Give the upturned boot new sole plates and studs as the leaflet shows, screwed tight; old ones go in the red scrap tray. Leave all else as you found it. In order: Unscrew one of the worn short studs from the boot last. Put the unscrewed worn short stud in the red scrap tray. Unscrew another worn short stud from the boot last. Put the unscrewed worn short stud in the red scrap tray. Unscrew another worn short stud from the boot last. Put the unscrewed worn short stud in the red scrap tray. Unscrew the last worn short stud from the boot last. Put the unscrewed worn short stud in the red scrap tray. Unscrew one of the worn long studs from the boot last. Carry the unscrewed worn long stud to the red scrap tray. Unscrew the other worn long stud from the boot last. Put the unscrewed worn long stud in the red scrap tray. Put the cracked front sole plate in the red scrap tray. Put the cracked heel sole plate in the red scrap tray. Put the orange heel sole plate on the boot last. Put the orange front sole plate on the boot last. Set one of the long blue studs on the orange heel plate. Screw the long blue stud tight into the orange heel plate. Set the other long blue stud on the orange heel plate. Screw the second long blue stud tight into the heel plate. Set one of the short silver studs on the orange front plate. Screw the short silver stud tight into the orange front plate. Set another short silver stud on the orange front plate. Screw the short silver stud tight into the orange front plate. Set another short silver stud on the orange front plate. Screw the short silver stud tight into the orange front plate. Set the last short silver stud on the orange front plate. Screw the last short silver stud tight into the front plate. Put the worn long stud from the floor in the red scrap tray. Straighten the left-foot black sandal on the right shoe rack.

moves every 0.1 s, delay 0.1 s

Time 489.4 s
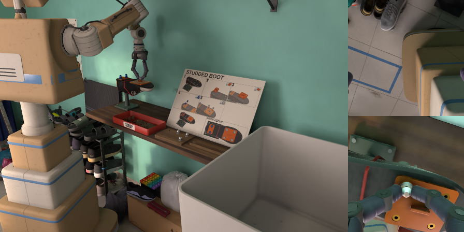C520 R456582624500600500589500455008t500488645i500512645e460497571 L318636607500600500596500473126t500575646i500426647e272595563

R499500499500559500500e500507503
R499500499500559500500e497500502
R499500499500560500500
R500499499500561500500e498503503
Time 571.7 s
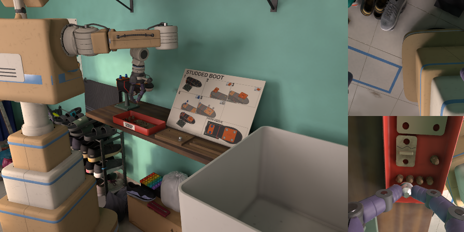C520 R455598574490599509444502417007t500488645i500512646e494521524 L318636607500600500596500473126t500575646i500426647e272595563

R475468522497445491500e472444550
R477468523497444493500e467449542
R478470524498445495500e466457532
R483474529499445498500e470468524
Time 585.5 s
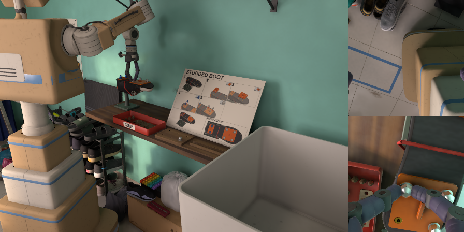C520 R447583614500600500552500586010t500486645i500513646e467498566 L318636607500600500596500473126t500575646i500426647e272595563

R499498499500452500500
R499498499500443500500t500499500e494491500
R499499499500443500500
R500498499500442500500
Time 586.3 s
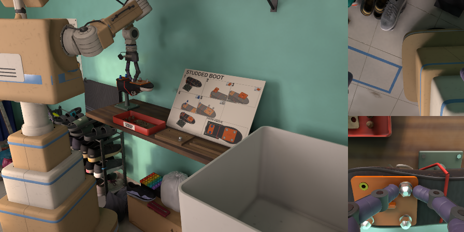C520 R447582614500600500420500560016t500483645i500516646e464492565 L318636607500600500596500473126t500575646i500426647e272595563

R500499499500442500500e499501502
R500499499500441500500t500499501e500503502
R499499499500442500500
R499499499500442500500i500501500e499501501
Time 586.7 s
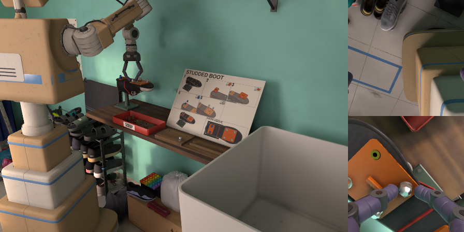C520 R447582614500600500402500479018t500482645i500517646e464493565 L318636607500600500596500473126t500575646i500426647e272595563

R499498499500441500500
R500499499500441500500e500502501
R500498499501442500500e501503501
R500499499501441500500
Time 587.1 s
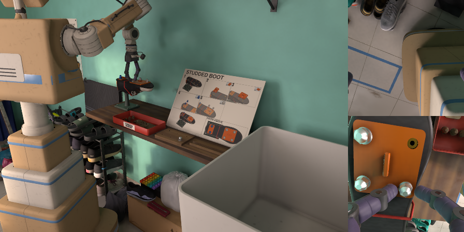C520 R447582614500600499452499412020t500482646i500518646e464492565 L318636607500600500596500473126t500575646i500426647e272595563

R499499499500442500500e499502502
R499498499500442499500
R500499499500441500500e500502501
R499499498500441500500
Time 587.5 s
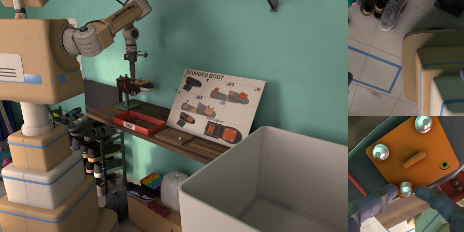C520 R447582614500600500524500403020t500482646i500518646e464493565 L318636607500600500596500473126t500575646i500426647e272595563

R500499498500442500500e500502501
R499498499501441500500
R500499499501445500500e500501501
R499499499500465500500
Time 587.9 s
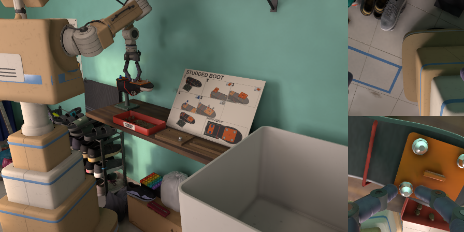C520 R447582614500600500594500466020t500482646i500518646e464493565 L318636607500600500596500473126t500575646i500426647e272595563

hold
hold
R500498499500500500500
hold
hold
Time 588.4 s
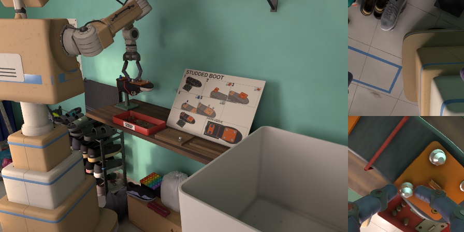C520 R447582614500600500600500496020t500482646i500518646e464492565 L318636607500600500596500473126t500575646i500426647e272595563

Rt500505500i500496500
hold
Rt500505500i500496500
R500499498t500505500i500496500
Rt500501500i500496500
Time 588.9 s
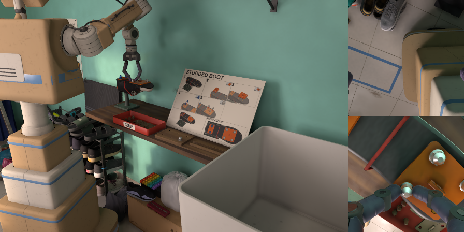C520 R447582614500600500600500496012t500487647i500515647e464492565 L318636607500600500596500473126t500575646i500426647e272595563

Rt500507497i500491497
Rt500514493i500481491
Rt500520489i500473485
Rt500519490i500474486
Rt500520490i500474486
R500498499500504500500t500519491
R500498499500524500500
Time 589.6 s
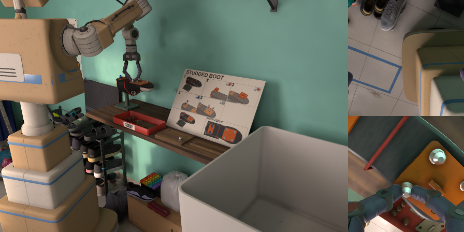C520 R447583614500600500600500496008t500488646i500513646e464493565 L318636607500600500596500473126t500575646i500426647e272595563

R500499499500546500500
R499499499500558500500
R500498499500559500500
R500499498500559500500e500504502
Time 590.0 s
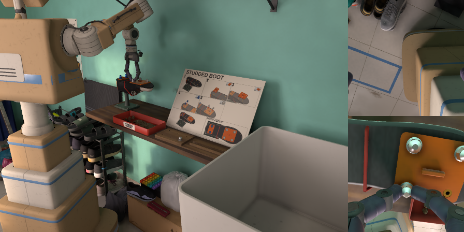C520 R447583614500600500576500435008t500488646i500513646e466495566 L318636607500600500596500473126t500575646i500426647e272595563

R499499498500560499500
R499498498500560499500e497499502
R500498498500560500500
R499499498500559500500e498500502
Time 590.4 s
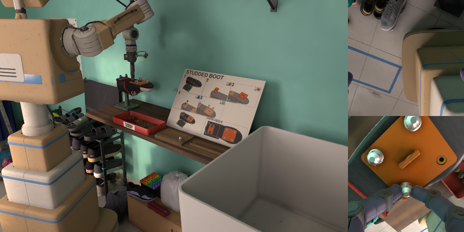C520 R447583614500600500509500400008t500488646i500512646e466496566 L318636607500600500596500473126t500575646i500426647e272595563

R499499498500559500500e498500502
R499498498500560500500e497499502
R499499498500559500500e498500502
R499499498500559500500e498500502
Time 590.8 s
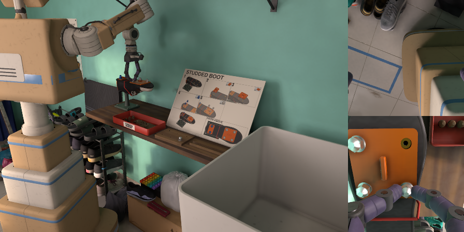C520 R448583614500600500423500436008t500488646i500512646e466496566 L318636607500600500596500473126t500575646i500426647e272595563

R499498498500559501500e498500502
R499498498500560501500
R499499499500560500500e498501502
R499499499500560500500
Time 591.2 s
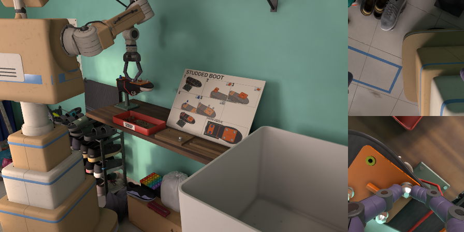C520 R448583614500600500400500507008t500488646i500512646e467497566 L318636607500600500596500473126t500575646i500426647e272595563

R498498499500559500500e498499501
R499498499500559501500
R499498499500559500500e498499501
R499499499500559500500
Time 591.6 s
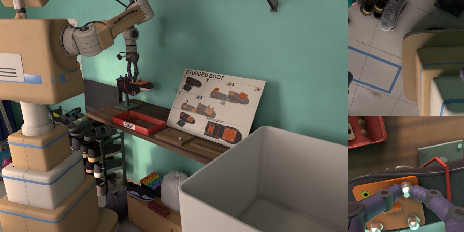C520 R448583614500600500450500587008t500488646i500513646e466497566 L318636607500600500596500473126t500575646i500426647e272595563

R498498499500560500500e498498501
R499498499500558500500
R499499499500555500500e500504502
R499499499501535500500
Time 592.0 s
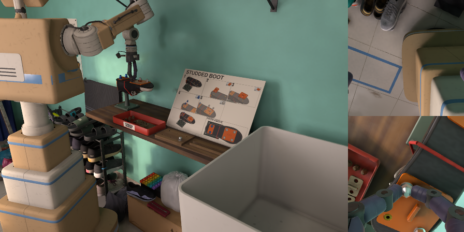C520 R447583614500600500525500597008t500488646i500512646e466497566 L318636607500600500596500473126t500575646i500426647e272595563

hold
R499498499500502500500
hold
hold
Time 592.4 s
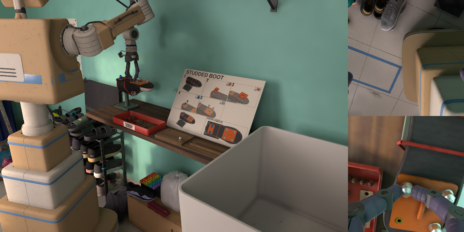C520 R447583614500600500553500585008t500488646i500513646e467498566 L318636607500600500596500473126t500575646i500426647e272595563

Rt500515493i500480490
R499498499500499500500t500505498i500493497
R499498499500496500500t500499500i500501500
R499498499500490500500t500497500i500503500
R499498499500471500500t500496500i500503500
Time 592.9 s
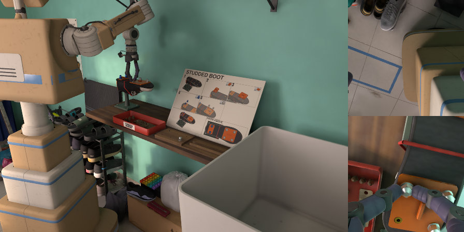C520 R447583614500600500550500587011t500487646i500514646e467498566 L318636607500600500596500473126t500575646i500426647e272595563

R500498499500452500500e495492500
R500498499500443500500
R499498499501442500500t500498500
R499499499500442500500i500501500
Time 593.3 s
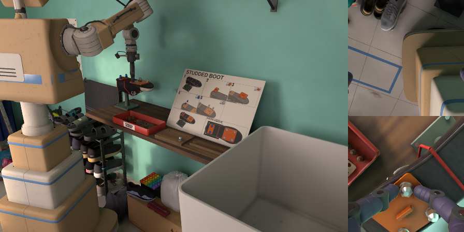C520 R447582614500600500494500600017t500483646i500517646e465495566 L318636607500600500596500473126t500575646i500426647e272595563

R500499498500441500500
R500498499500441500500t500499500
R499499499500441500500e499501501
R499499499500442500500
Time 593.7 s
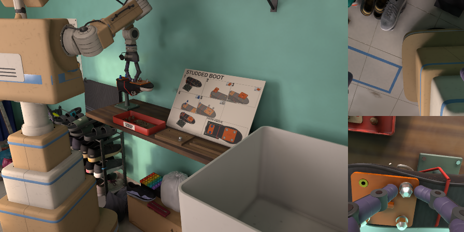C520 R447582614500600500414500552019t500482646i500517646e464492565 L318636607500600500596500473126t500575646i500426647e272595563

R500499499500442500500e500502501
R500498499500441500500
R500499499500441500500e500502501
R499499499501441500500
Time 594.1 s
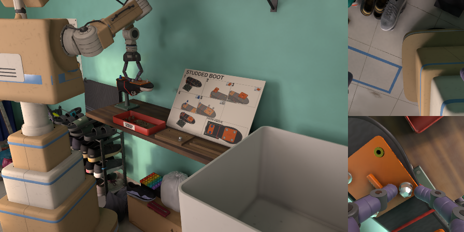C520 R447582614500600500405500469020t500481646i500518646e464493565 L318636607500600500596500473126t500575646i500426647e272595563

R499499498501441500500e500502501
R499498498500442499500
R500498499500442499500e499503503
R500498499500442500500
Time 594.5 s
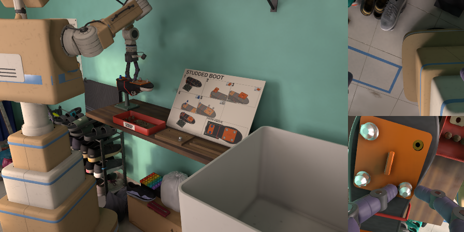C520 R447583614500600500453500412020t500481646i500518646e464492565 L318636607500600500596500473126t500575646i500426647e272595563

R500499499500442500500e500502502
R499499499500442500500
R499499499500441500500e499501501
R499499499500442500500
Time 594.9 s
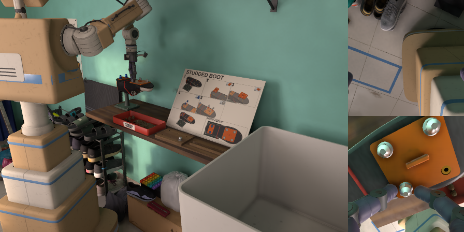C520 R447582614500600500536500407020t500481646i500518646e464493565 L318636607500600500596500473126t500575646i500426647e272595563

R500499499500441500500e500502501
R499499499500441500500
R500499499500445500500e501503501
R500498499500466500500
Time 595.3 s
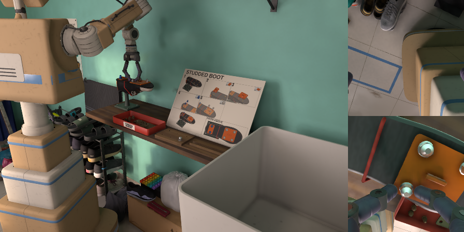C520 R447583614500600499597500476020t500481646i500518646e464492565 L318636607500600500596500473126t500575646i500426647e272595563

hold
R499499499
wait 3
Rt500505500i500496500
hold
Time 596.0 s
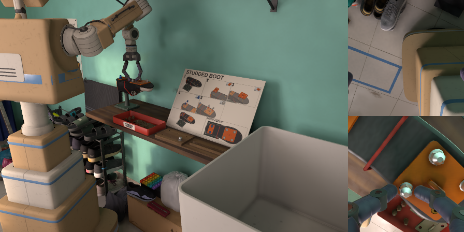C520 R447583614500600500600500496020t500481646i500518646e464493566 L318636607500600500596500473126t500575646i500426647e272595563

Rt500505500
Rt500505500i500496500
Rt500501500i500496500
Rt500507497i500491496
Rt500514493i500481491
Rt500520490i500473485
R499498498501512500500i500474486
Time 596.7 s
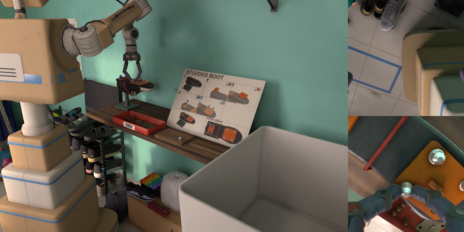C520 R447583614500600500600500496009t500487646i500513646e464493566 L318636607500600500596500473126t500575646i500426647e272595563

R499498498501536500500
R500498499500553500500
R500498499500559500500i500474486
R499498498500559500500e501505502
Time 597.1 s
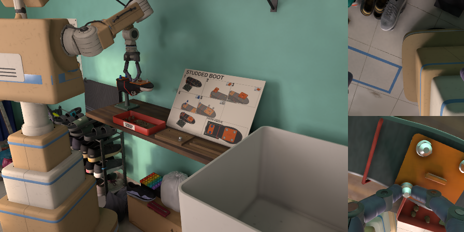C520 R447583614500600500588500453008t500488646i500512646e466495566 L318636607500600500596500473126t500575646i500426647e272595563

R499498498500560500500e499502502
R499498498500560500500e498500502
R499498498500559500500e498500502
R499498498500559500500e497499502
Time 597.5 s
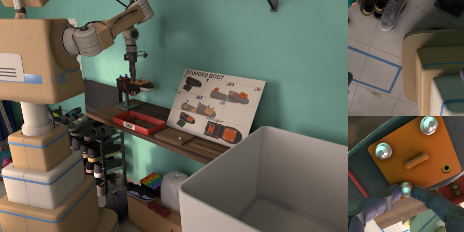C520 R447583614500600500531500405008t500488646i500512646e466497566 L318636607500600500596500473126t500575646i500426647e272595563

R499498498500559500500e498501502
R499498498500560500500e499502502
R499498498500559500500e498500502
R499498498500560501500
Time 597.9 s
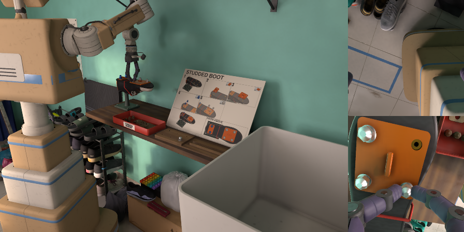C520 R448583614500600500439500421008t500488646i500512646e466497566 L318636607500600500596500473126t500575646i500426647e272595563

R499498498500560501500e497500502
R499498498499559500500
R498498498499559500500e496498502
R499498499500560500500
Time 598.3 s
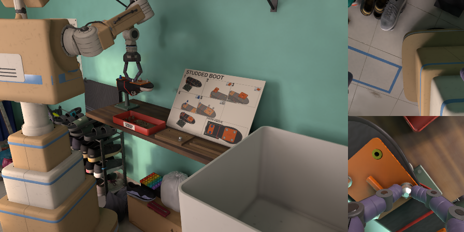C520 R448583614500600500400500496008t500488646i500512646e466497566 L318636607500600500596500473126t500575646i500426647e272595563

R499498499500558500500e498499501
R499498499500560500500
R499498499500560500500e498498501
R499498499500559500500
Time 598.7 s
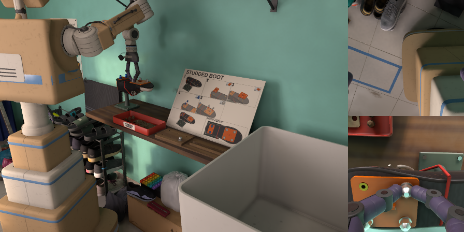C520 R448583614500600500425500567008t500488646i500512646e466497566 L318636607500600500596500473126t500575646i500426647e272595563

R499498499500559500500e499500501
R499498499501559500500e499500501
R499498499501559500500
R499498499500546500500
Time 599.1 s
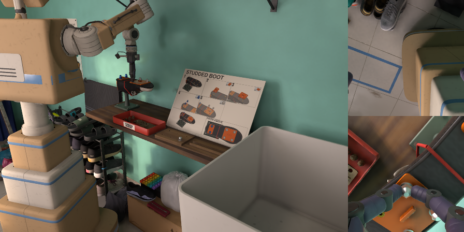C520 R447583614500600500514500599008t500488646i500512646e466497566 L318636607500600500596500473126t500575646i500426647e272595563

R499498499500523500500
hold
hold
Rt500514494i500480491
